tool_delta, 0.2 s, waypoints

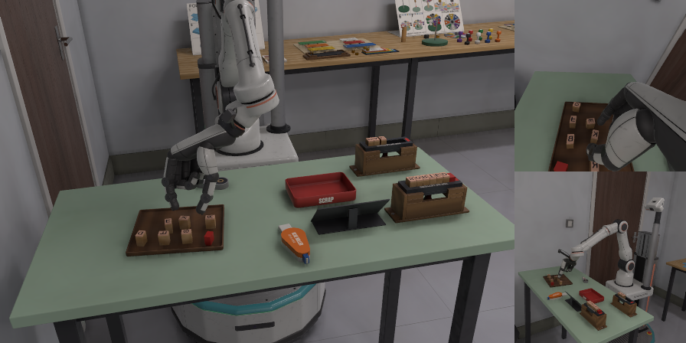R -184 543 937, -13 92 -38, -94 0 33, 25, tips 21 34 177, 21 99 178, 9 61 105, -14 57 94, -30 55 85. Camera 610, -2 45 89, 100 5 0

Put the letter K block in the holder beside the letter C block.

R497512510502501496499t500500500i500499500m500500500l500500499
